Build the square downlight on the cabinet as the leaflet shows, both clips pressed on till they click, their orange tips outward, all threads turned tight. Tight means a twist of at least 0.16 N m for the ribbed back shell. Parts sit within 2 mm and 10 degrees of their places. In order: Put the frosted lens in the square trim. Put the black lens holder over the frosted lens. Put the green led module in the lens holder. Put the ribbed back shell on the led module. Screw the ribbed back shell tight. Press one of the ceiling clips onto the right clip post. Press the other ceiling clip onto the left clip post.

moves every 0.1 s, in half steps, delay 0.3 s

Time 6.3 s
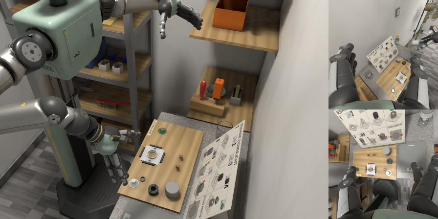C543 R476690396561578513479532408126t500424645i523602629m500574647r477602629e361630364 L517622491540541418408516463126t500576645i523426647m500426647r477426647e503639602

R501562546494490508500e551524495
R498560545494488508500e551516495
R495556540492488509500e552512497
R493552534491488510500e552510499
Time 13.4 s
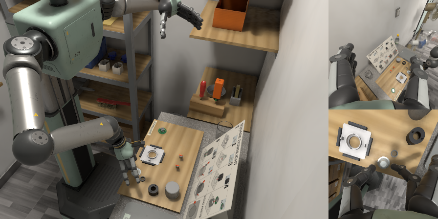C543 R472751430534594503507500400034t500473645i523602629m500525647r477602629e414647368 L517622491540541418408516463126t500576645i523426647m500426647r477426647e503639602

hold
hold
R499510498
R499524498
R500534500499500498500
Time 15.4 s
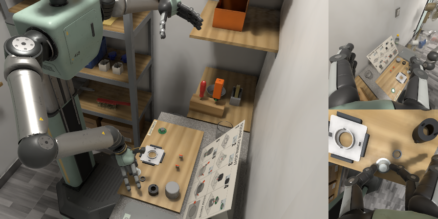C543 R473761430534594502507500400026t500477645i523602629m500521647r477602629e415653370 L517622491540541418408516463126t500576645i523426647m500426647r477426647e503639602

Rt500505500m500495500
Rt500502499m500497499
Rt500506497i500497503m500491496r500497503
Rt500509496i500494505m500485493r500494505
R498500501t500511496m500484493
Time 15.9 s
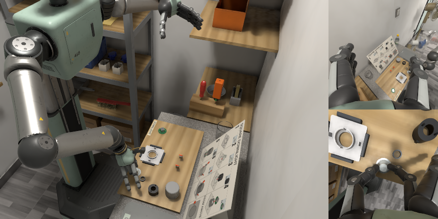C543 R473761430534594502507500400017t500482646i523602629m500517647r477602629e415653370 L517622491540541418408516463126t500576645i523426647m500426647r477426647e503639602

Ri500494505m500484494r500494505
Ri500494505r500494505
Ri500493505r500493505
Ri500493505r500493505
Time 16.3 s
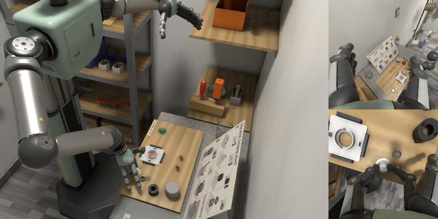C543 R473761430534594502507500400014t500483645i523597634m500515646r477597634e415653370 L517622491540541418408516463126t500576645i523426647m500426647r477426647e503639602

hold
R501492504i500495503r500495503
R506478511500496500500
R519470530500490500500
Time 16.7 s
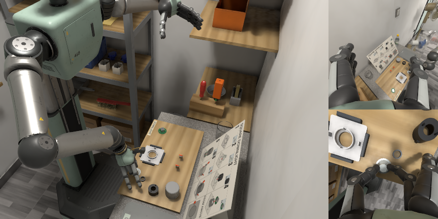C543 R473761430534594502507500400014t500483645i523590639m500515646r477590639e415653370 L517622491540541418408516463126t500576645i523426647m500426647r477426647e503639602

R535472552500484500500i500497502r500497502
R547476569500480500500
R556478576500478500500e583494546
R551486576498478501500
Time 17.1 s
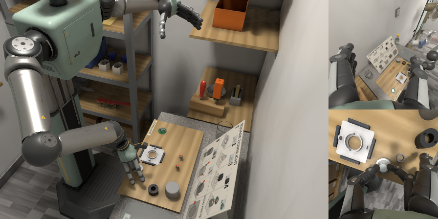C543 R476757435534594504512500401014t500483645i523586642m500515646r477586642e418652371 L517622491540541418408516463126t500576645i523426647m500426647r477426647e503639602

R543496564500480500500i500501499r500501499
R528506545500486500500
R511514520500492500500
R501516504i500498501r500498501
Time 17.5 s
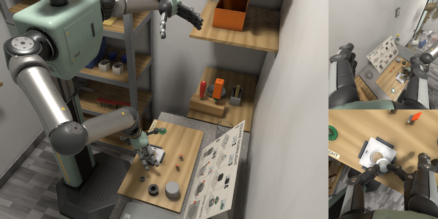C543 R487754451533594509528499404014t500483645i523584643m500515646r477584643e434651380 L517622491540541418408516463126t500576645i523426647m500426647r477426647e504639602

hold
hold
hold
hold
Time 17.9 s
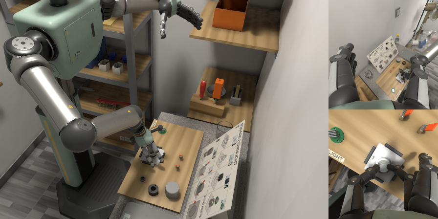C543 R490756455532594511533500406014t500483645i523584642m500515646r477584642e439653385 L517622491540541418408516463126t500576645i523426647m500426647r477426647e503639602

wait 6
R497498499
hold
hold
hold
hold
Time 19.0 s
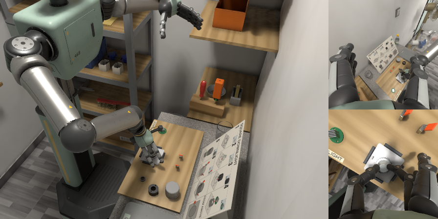C543 R490756454532594511533500406014t500483645i523583643m500515646r477583643e439653384 L517622491540541418408516463126t500576645i523426647m500426647r477426647e503639602

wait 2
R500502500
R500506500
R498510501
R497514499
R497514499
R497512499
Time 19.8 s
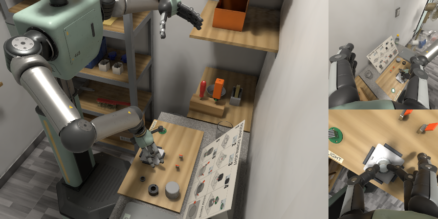C543 R490757454532594511533500406014t500483645i523583643m500515646r477583643e439654385 L517622491540541418408516463126t500576645i523426647m500426647r477426647e503639602

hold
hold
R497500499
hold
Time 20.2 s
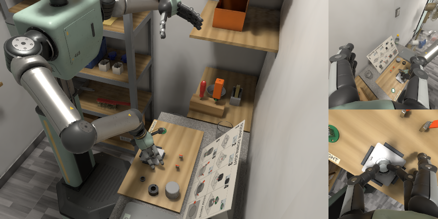C543 R491760454532594511533500406014t500483645i523583643m500515646r477583643e439655385 L517622491540541418408516463126t500576645i523426647m500426647r477426647e503639602

hold
Rt500505498m500492497
Rt500501500m500499500
Rt500499500m500501500
Rt500499500
Rt500499500m500501500
Rt500499500m500501500
R498500501t500496500m500505500
Rt500495500m500504500
Ri500501499r500501499
Rt500498500i500510494r500510494
Ri500513492r500513492
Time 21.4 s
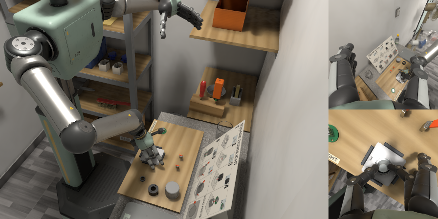C543 R490761454532594511533500406020t500480645i523583643m500518647r477583643e439656385 L517622491540541418408516463126t500576645i523426647m500426647r477426647e503639602

Ri500513491r500513491
Ri500509493r500509493
Ri500507494r500507494
Ri500509493r500509493
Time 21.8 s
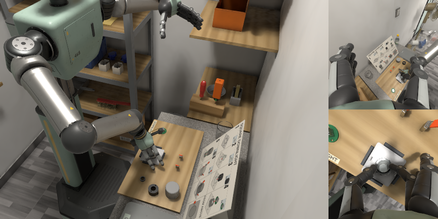C543 R490761454532594511533500406027t500476645i523590639m500521647r477590639e439656385 L517622491540541418408516463126t500576645i523426647m500426647r477426647e503639602

R497488499t500497500m500503500
R497470499t500494500i500504496m500507500r500504496
R501456483500504500500t500490500i500502498m500510500r500502498
R502452455500510500500t500488500m500512500
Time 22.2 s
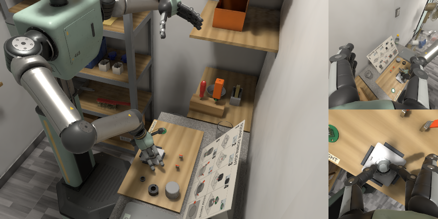C543 R490761454532594511533500406027t500476645i523598633m500521647r477598633e439656385 L517622491540541418408516463126t500576645i523426647m500426647r477426647e503639602

R502456425501516502500t500489500m500511500
R500468407501518504500
R503474398499520503500
R504478395499522503500
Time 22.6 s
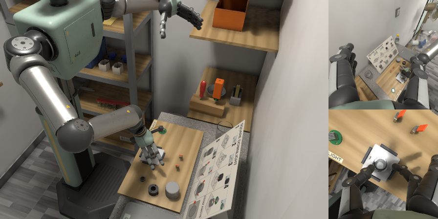C543 R491752450533594510530500405043t500469645i523602629m500530647r477602629e436650381 L517622491540541418408516463126t500576645i523426647m500426647r477426647e503639602

R504482395499522503500
R505486397499522503500
R503494410501518502500
R503508427500516500500
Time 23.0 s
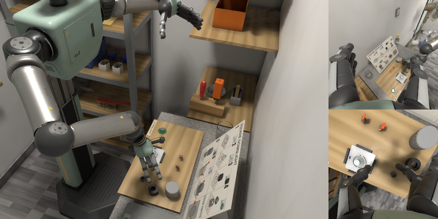C543 R492747429532595505515500401057t500462645i523603629m500537647r477603629e426644373 L517622491540541418408516464126t500576645i523426647m500426647r477426647e503639603

R503520453498510501500
R499524479
R499520496500502500500
hold
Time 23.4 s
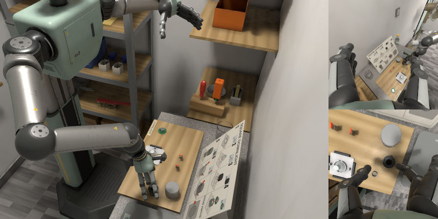C543 R493746409531595501501501400058t500462645i523603629m500537647r477603629e417641368 L517622491540541418408516464126t500576645i523426647m500426647r477426647e503639602

hold
hold
hold
hold
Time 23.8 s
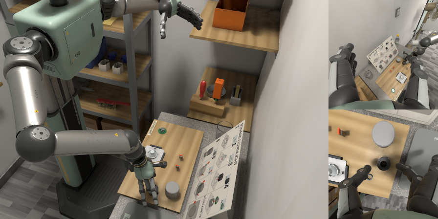C543 R493750406531595500499500400058t500462645i523603629m500537647r477603629e417643368 L517622491540541418408516463126t500576645i523426647m500426647r477426647e503639602

R497516499
R496534499
R494542502
R498540501
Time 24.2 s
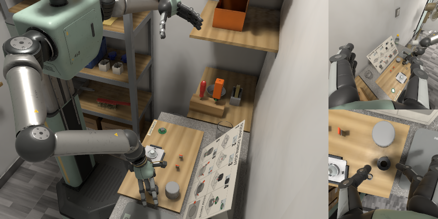C543 R493750406531595500499500400058t500462645i523603629m500537647r477603629e417643368 L517622491540541418408516463126t500576645i523426647m500426647r477426647e503639602

R498536501499500498500
R498526501
R498512501
hold
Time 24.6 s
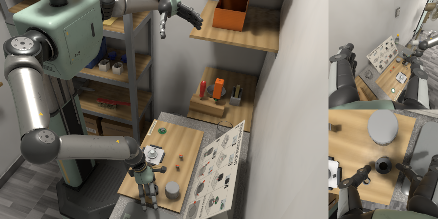C543 R493760406531595500499500400058t500462645i523603629m500537647r477603629e418648370 L517622491540541418408516463126t500576645i523426647m500426647r477426647e503639602

hold
hold
R498500501
hold
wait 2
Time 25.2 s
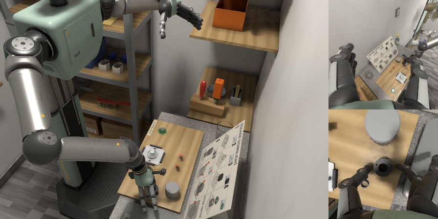C543 R493762406531595500499500400058t500462645i523603629m500537647r477603629e419650371 L517622491540541418408516463126t500576645i523426647m500426647r477426647e503639602

Rt500504500m500496500
Rt500505500m500495500
Rt500505500m500495500
Rt500505500m500495500
Rt500505500m500495500
Rt500506500m500495500
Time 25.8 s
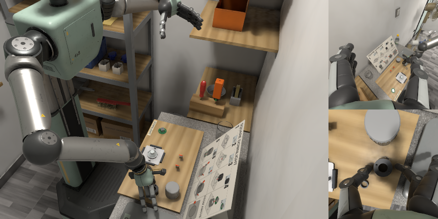C543 R493762406531595500499500400052t500464645i523603629m500534647r477603629e419650371 L517622491540541418408516463126t500576645i523426647m500426647r477426647e503639602

Rt500506500m500495500
Rt500506500m500495500
Rt500503499i500499501m500495499r500499501
Rt500506498i500496504m500489497r500496504
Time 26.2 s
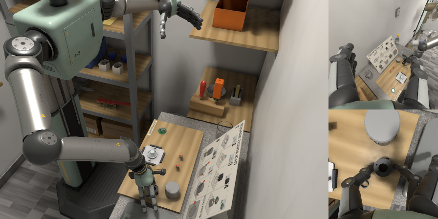C543 R493762406531595500499500400042t500469645i523603629m500529647r477603629e419650371 L517622491540541418408516463126t500576645i523426647m500426647r477426647e503639602

Rt500510497i500494505m500483495r500494505
Rt500511497i500494505m500482495r500494505
Rt500512497i500494505m500482495r500494505
Ri500494505r500494505
Ri500493505r500493505
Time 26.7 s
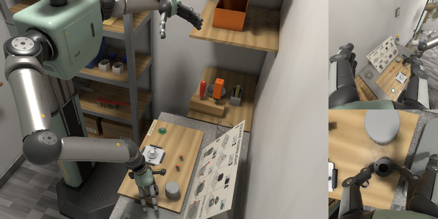C543 R493762406531595500499500400039t500471645i523599633m500528647r477599633e419650371 L517622491540541418408516463126t500576645i523426647m500426647r477426647e503639602

hold
hold
R496482508500498500500i500495503r500495503e508484499
R496466520500496500500i500494503r500494503e510478499
